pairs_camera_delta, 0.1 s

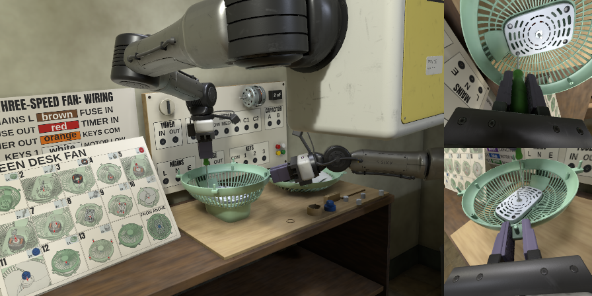R 154 76 1065, -93 28 25, 20 -21 96, 16. L -49 16 1113, 7 98 20, 14 19 -97, 19. Base. Camera 431, -6 -98 -20

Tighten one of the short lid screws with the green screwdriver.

R: position x=+0 y=+0 z=+0 rotation rx=+0.0 ry=-0.1 rz=+0.0 grip=-7 | L: position x=-1 y=+1 z=+0 rotation rx=+2.3 ry=+29.7 rz=+6.4 grip=-8 | base forward=+0 left=+0 turn_left=+0.0
